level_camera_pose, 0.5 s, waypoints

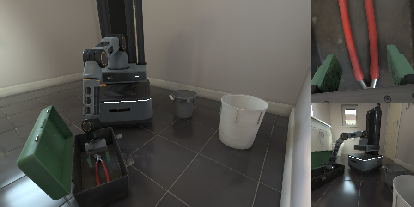R -293 579 596, 19 90 -40, -91 0 -42, 73. Camera 637, -1 41 91, 100 2 0
R427645399519590460409500458073

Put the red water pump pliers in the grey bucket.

R427653398520587456409500459073
